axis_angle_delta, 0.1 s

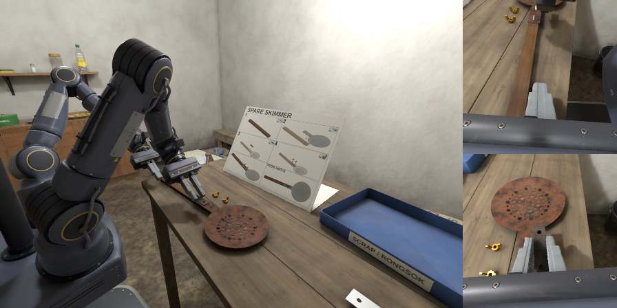R 359 -266 58, -5 -79 -62, -100 6 0, 19. L 371 -20 39, -3 -82 -57, -100 4 0, 0. Base. Camera 10 -726 400, 69 63 -35, 66 -75 -3

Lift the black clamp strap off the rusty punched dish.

right position: -2.6 0.3 -1.1; rotation: 0.03 0.34 -0.94 0.1; gripper: 0.9
left position: 0.0 0.0 0.0
base: 0.0 0.0 0.0
